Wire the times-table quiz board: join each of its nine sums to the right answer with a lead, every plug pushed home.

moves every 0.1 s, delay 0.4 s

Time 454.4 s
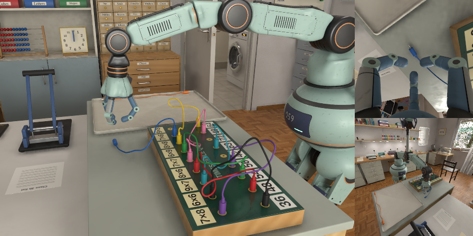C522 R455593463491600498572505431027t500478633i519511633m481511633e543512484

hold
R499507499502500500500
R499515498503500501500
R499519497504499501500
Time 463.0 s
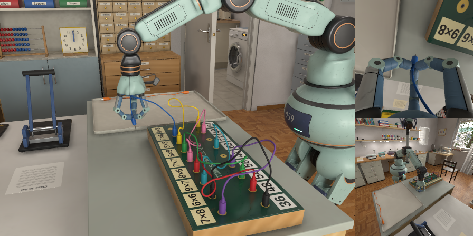C522 R466592476500600500506500400008t500487632i510506630m490506633e546497489

hold
R500500500
hold
R501498500
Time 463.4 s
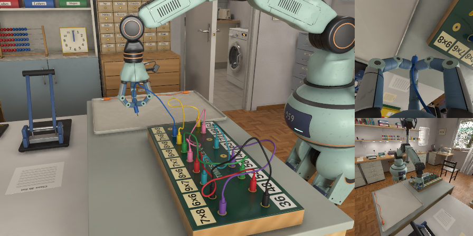C522 R469583479500600500523500403008t500487632i510506630m490506633e549489492

R502489500
R503478501t500505496i494498497m508494493
R506467502
R512458502500501500500
R526457504500509500500
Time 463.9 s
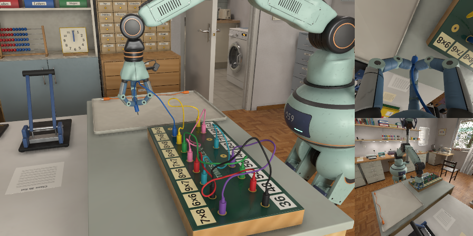C522 R469583479500600500523500403008t500487632i510505630m490506633e550488492

R540463507500518500500t500503498i497499499m505495495
R552474509500523499500m506495495
R559484510500525499500t500505497i496498498m507494494
R562493511500527499500t500505496i495497496
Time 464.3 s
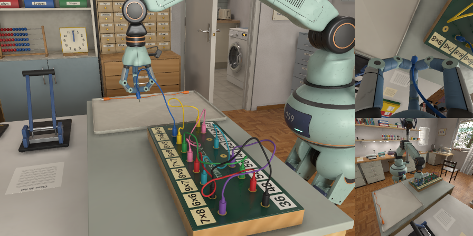C522 R472569479499600500523500403008t500487632i510506630m490506633e554479492

R562499509500527499500t500507496i493495495m510496494
R559501499500528499500
R554501486500530499500
R542501467500529499500i492495495
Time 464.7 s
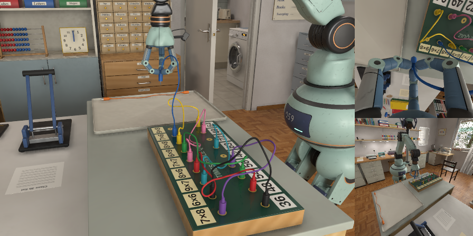C522 R489557482499600500496500400008t500487632i510506631m490505632e572457495

R528501450500528499500
R516501440499526499500
R509500438499523500500
R507500437499523500500
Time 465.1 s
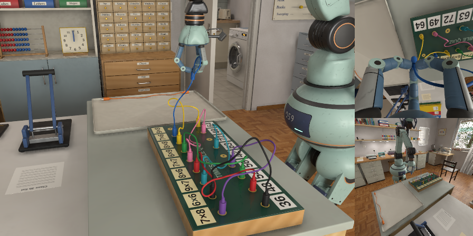C522 R518556483499600500451500413008t500487633i511506632m491505632e590444496

R507501436499523500500
R506501441499521500500
R505500447499518500500
R504500459499514500500
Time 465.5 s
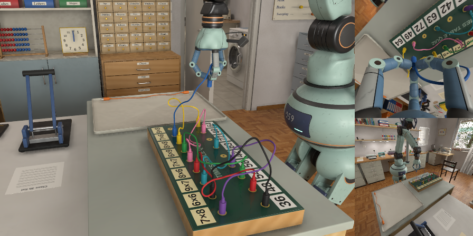C522 R528556459500600501421500438008t500487633i511506632m491506632e593444489

R503501471499510500500
R502500486499505500500
R501500496
R500500500499500500500
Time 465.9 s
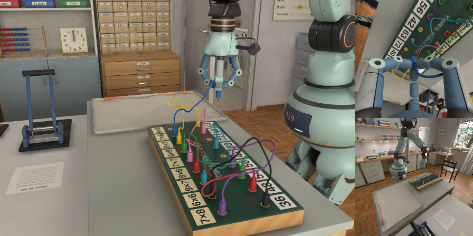C522 R531556434500600501406500466008t500487633i511506633m491506632e591448478

hold
hold
hold
hold
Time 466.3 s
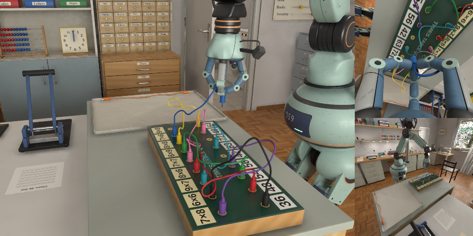C522 R532556426500600501403500475008t500487633i511506633m491506632e590450474

hold
hold
hold
hold
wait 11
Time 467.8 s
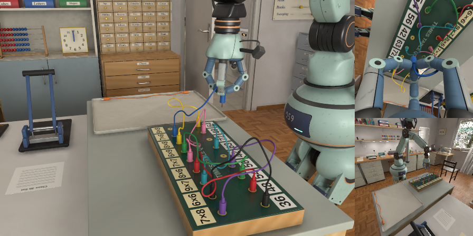C522 R532557426500600500403500475008t500487633i511506633m491506632e590450475

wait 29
R506505499
R511511499
R511521499
R507529499
R503536499
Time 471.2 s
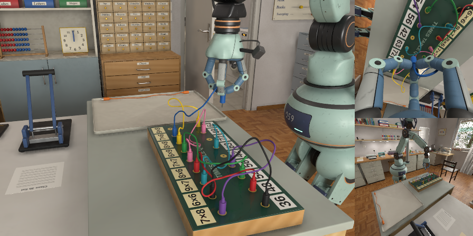C522 R532557426500600500403500475008t500487633i511506633m491506632e590450475

R500538500
R499536500499500500500
R498533499
R496525499
